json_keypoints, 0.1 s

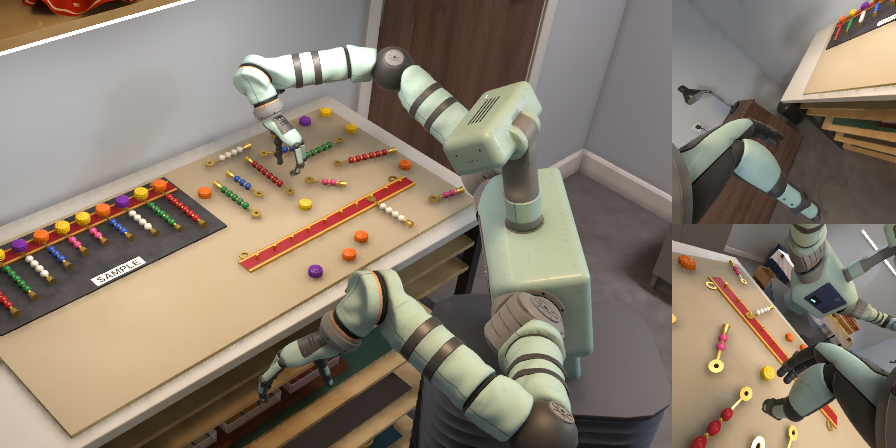R 532 -338 92, 0 0 -100, -77 64 0, 33, tips 13 17 105, 18 62 105, 3 62 106. L 476 373 182, 0 0 -100, -96 -29 0, 81, tips 13 10 103, 18 -89 104, 3 -90 105. Base. Camera 485 1325 1227, -3 -79 -61, -100 -3 9
{"right": {"points": [531.6, -337.3, 212.3, 552.2, -354.4, 92.3, 511.5, -321.0, 92.2], "thumb": [12.5, 16.7, 104.6], "index": [17.5, 61.7, 105.1], "middle": [3.0, 62.2, 105.6]}, "left": {"points": [475.5, 373.2, 301.5, 427.6, 358.3, 181.4, 523.8, 387.8, 181.6], "thumb": [12.7, 10.3, 103.3], "index": [17.8, -89.0, 104.3], "middle": [3.4, -89.5, 105.3]}, "base": [0.0, 0.0, 0.000]}

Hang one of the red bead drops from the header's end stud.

{"right": {"points": [536.9, -341.3, 209.3, 551.3, -363.6, 89.4, 522.3, -319.8, 89.3], "thumb": [12.7, 16.9, 104.6], "index": [17.5, 61.3, 105.1], "middle": [3.0, 61.8, 105.5]}, "left": {"points": [475.5, 373.3, 301.4, 427.6, 358.4, 181.4, 523.8, 387.9, 181.5]}, "base": [0.0, 0.1, 0.000]}
